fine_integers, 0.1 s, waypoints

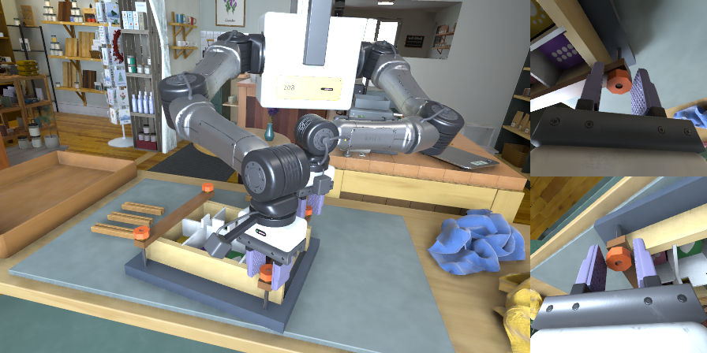R 675 -196 118, 0 0 -100, -68 -73 0, 36. L 472 -82 118, 0 0 -100, -42 91 0, 36. Base. Camera 1071 -270 454, -91 14 -39, 12 99 6
67510,-19633,11810,-29192,11523,-47,3641,47173,-8242,11808,6799,-30671,77,3641,0,0,0

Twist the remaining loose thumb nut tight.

67523,-19646,11765,-29153,11637,-52,1741,47179,-8253,11837,6686,-30716,53,1741,4,3,-1
